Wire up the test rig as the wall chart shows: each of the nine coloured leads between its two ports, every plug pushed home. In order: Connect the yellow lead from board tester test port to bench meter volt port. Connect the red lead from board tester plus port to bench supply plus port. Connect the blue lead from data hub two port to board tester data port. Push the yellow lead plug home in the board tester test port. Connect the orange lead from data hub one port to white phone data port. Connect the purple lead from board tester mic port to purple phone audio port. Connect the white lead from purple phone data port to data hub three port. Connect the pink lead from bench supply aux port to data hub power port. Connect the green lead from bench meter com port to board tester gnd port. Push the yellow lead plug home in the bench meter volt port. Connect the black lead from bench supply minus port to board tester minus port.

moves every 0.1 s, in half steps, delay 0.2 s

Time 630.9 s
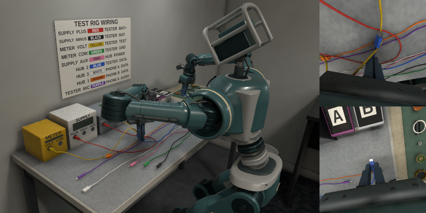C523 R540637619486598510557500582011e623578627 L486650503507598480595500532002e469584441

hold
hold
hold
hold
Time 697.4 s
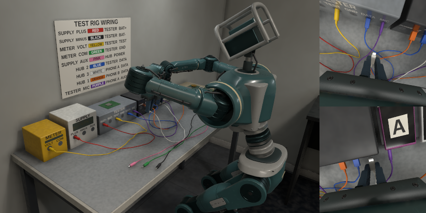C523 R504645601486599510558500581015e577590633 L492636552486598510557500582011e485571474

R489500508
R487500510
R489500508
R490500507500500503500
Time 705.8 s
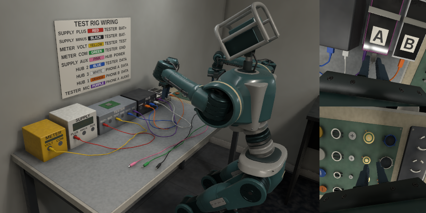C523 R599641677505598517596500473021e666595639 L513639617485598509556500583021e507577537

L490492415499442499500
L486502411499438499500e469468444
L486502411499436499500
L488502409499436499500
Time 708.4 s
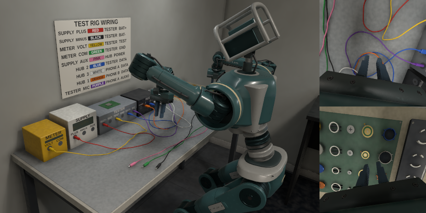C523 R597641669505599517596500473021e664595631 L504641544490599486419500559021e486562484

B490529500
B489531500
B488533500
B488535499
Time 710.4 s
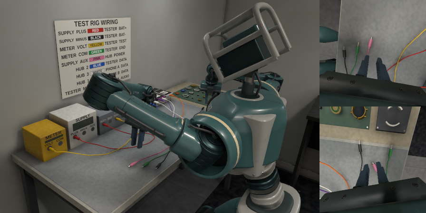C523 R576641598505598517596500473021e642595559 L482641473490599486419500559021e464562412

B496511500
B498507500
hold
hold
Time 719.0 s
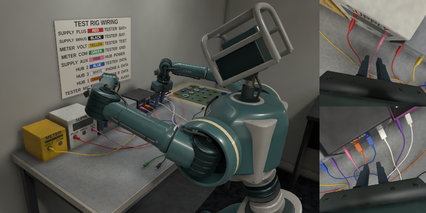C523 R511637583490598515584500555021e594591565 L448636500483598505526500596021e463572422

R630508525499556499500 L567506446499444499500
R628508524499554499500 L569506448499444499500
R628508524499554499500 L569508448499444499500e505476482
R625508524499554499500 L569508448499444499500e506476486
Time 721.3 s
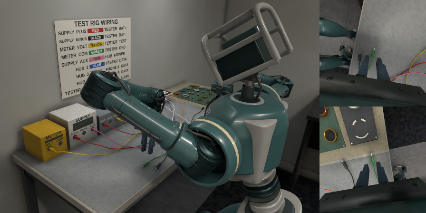C523 R593641598510599514582500442021e649596548 L494641466491599486416500555021e465560412

R501542504 L500542503499504501500e498512521
R501552504501502501500 L501552504500504500500e497518523
R501548501 L500548503e495520518
R500538500 L499538501
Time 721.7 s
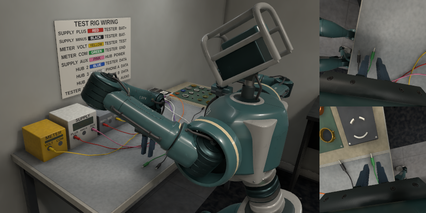C523 R594648599510599514581500441021e650595548 L493647466490598485417500556021e464563416

R500530500 L499530501
R500524500 L500524500
R499514501 L500514500
hold
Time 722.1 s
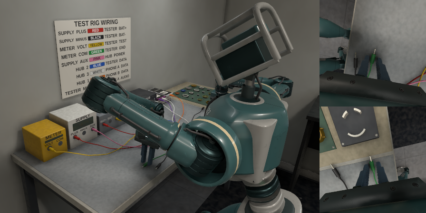C523 R594656599510599514581500441021e650595548 L493655467490598485418500557021e464567418

hold
R500504500500500500479 L500502500500500500479
R500502500 L500500500
hold
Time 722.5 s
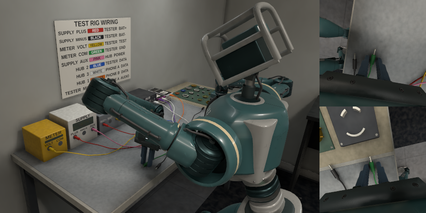C523 R594656599510599514581500441017e650595548 L493656467490598486418500557020e464567418

hold
hold
R499498501 L501498501
R499484501 L501490501
R497464500 L500476500
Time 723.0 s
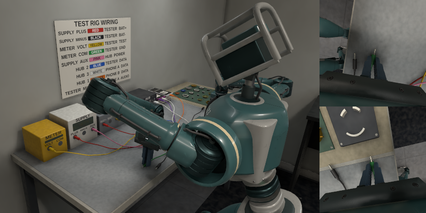C523 R594656599510599514581500441009e649596548 L493656467490598486418500557009e464567418

R489442497500496500500 L499458499500502500500
R469430497500490500500 L493444501500504500500
R431446494499480499500 L474444508500510500500
R395472492500470497500 L452454516500520500500
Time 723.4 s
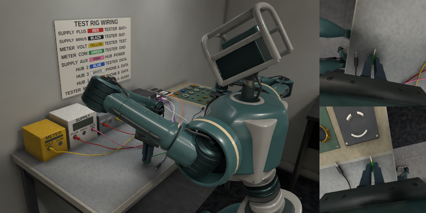C523 R592647599509598515582501443009e648595549 L493649467490599486418500558009e464563415

R376490492501464499500 L426472524500530500500
R370496489500462500500e414490544 L409488529500536500500e492512486
R372496482500460500500 L403496529499540501500e492514491
R373492475501458501500 L402496528500544503500e490518490
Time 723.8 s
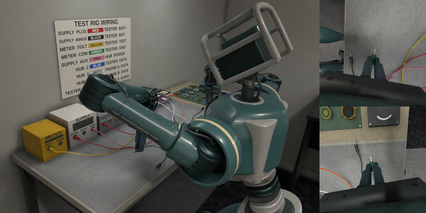C523 R569641597507598516593499463009e631594559 L481641471488599488429500571009e463563410

R376498461501456501500 L405496522501548501500e489520486
R378496454501456501500 L409496515501550501500e489520483
R381496445500456500500 L415496507501550501500e489518480
R384496440499456501500 L421496501501550501500e491516479
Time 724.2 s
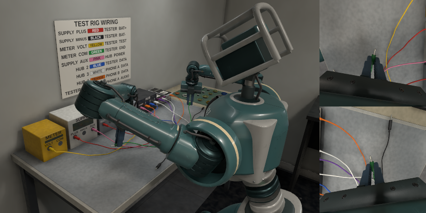C523 R541641590502598518600500494009e612592565 L460640476485599492457500590009e461567408

R390496434499456501500 L426496499501550501500
R392494431500456500500 L432494493499550501500
R392494426501454501500 L435494490499552501500
R394496422501454501500 L438496488501552501500
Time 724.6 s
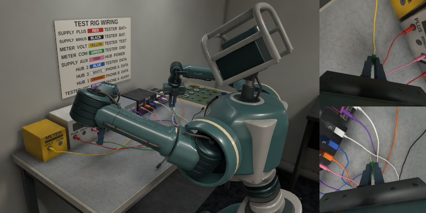C523 R517640577496599516596500527009e591591565 L443639476483599499492500600009e459571403

R395496423500454500500 L439494486501550501500
R395494423500454500500 L439496486500550500500
R397494422501456501500 L441498488500550500500
R400498425500458503500 L444502490500546503500
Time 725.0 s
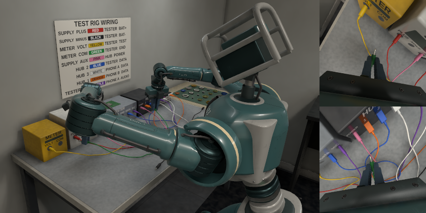C523 R493639560491599514581499558009e571590560 L430638473484598505530500595009e457575398

R412510443499464501500 L451516498500534503500
R429522466500474500500 L460528508500520500500
R451530492501488501500 L473530512500508500500
R473530507 L483522508
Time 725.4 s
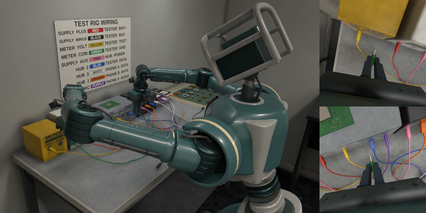C523 R473640546487599510561500579009e553591550 L418640472486599510556500583009e456580399

R490518510 L493510504
R499506504500500500500 L499504501
L500500500
hold
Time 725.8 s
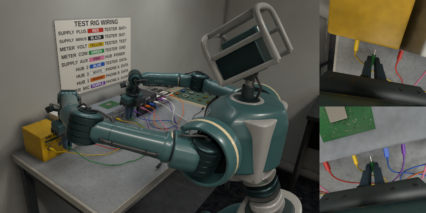C523 R468645546486598510558500581009e550593548 L415644474486598510558500581009e456581401

R499502501 L499500501
R493502504 L493500504
R489504508 L487502507500502500500
R487504510 L487502510
R489502508 L489502508
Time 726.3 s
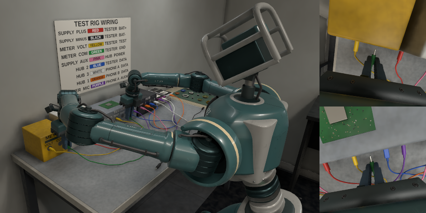C523 R467645547486599510558500581009e549593547 L414644474486598510558500581009e456582403

R486498508 L487500510
R486498511 L486500511
R487500510 L489500508
hold
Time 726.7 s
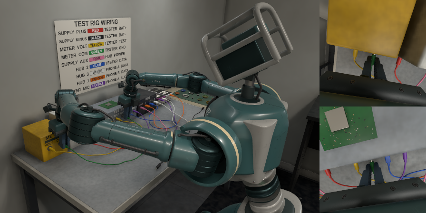C523 R464645549487599510558500581009e546593544 L412644476486599510559500581009e456583406

hold
hold
R491500505 L491500505
R486500511 L486500511
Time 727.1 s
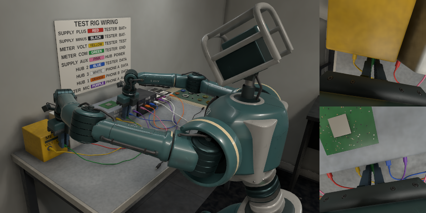C523 R463645549487599510558500581009e546593544 L411644477486599510559500581009e456583407

R480500514 L480500514
R477500517501500504500 L478500515
L481500512
L487500510
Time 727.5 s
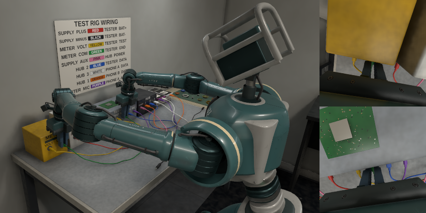C523 R462645550488599509558499581009e543593541 L409644478488599509559500581009e457584411

R491500505 L493500504
R500500500 L501500499e497486483
R501500499 L501500499
L501500499
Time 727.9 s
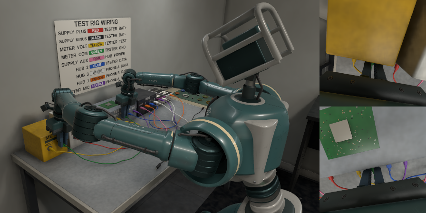C523 R462645550487599510558500581009e545593542 L409644478487599510559500581009e456583409

R500500500
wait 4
R501500499
hold
hold
L501500499500500500510
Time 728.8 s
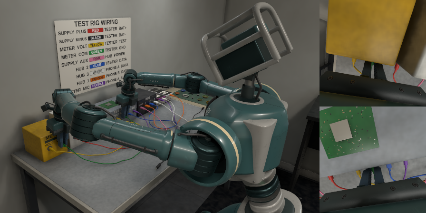C523 R462645550486598510558500581009e545593543 L409645478486598510559500581009e456583408

R501500501 L503496497500500500509
L504482496
L504468490
L496462470
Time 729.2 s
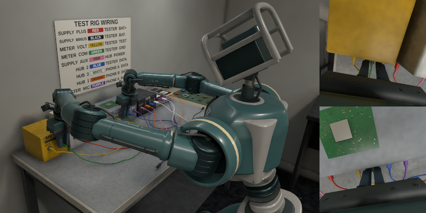C523 R462645550486598510558500581009e545593543 L410643477486598510559500581018e456582407

L484466449
L477482447
L478496460
L488502479
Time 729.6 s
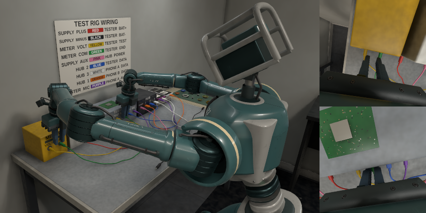C523 R462645550486598510558500581009e545593543 L407636468486598511559500581018e456579400

L496502493
hold
hold
L494508506
L489518508
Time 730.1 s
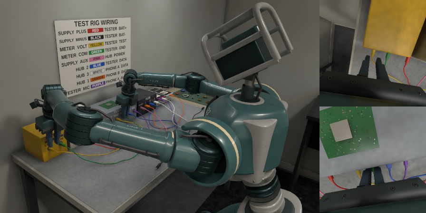C523 R462645550486598510558500581009e545593543 L406637466486598510559500581018e456580398

L487526510
L489528508
L491524505
L497520503
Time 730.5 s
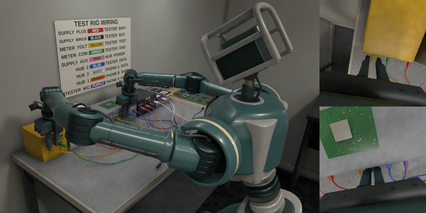C523 R462645550486598510558500581009e545593543 L403641467486599510559500581018e456582402

L500512500
hold
hold
L500500500500498500482
